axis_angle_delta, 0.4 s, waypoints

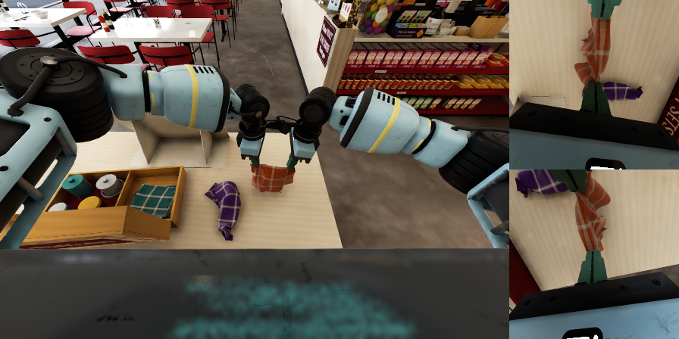R 483 -115 174, 0 15 -99, 100 -5 -1, 2. L 491 -5 174, 0 -6 -100, -98 21 -1, 2. Base. Head 0 52. Camera 106 0 623, 62 0 -78, 0 -100 0

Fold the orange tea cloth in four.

right position: -3.3 -0.3 -3.1; rotation: 0.62 0.06 0.78 3.1; gripper: 0.1
left position: -3.4 -0.2 -3.2; rotation: 0.00 0.44 -0.90 0.2; gripper: 0.0
base: 0.0 0.1 0.0
head: -0.1 0.0
